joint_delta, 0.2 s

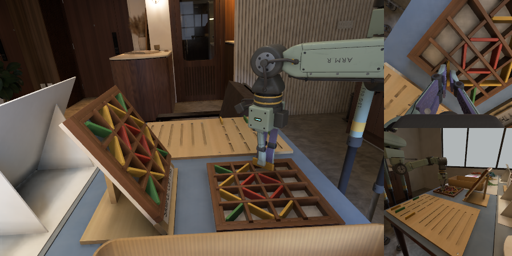R joints -60 103 87 114 77 88 9, 669 17 46, 0 0 -100, 89 45 0, 6. Torso joints 590. Base. Camera 1001 452 354, -29 -88 -38, -94 33 -5

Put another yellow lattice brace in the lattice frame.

R500496506502507495499494 B500500500
